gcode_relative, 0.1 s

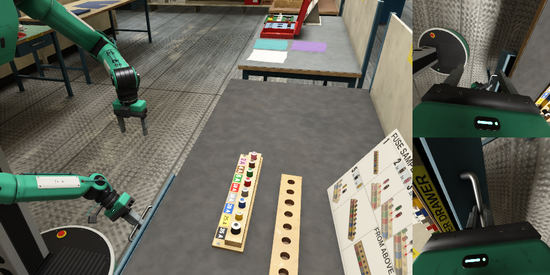R 517 -1 716, 72 -3 -69, -69 2 -73, 12. L 426 229 952, 1 0 -100, 100 -4 1, 81. Base. Camera 940 -680 1555, -21 82 -54, 97 23 -3

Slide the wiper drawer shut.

T1 G91 G1 X5.1 Y-0.2 Z0.0 A0.0 B0.0 C0.0 S0.4
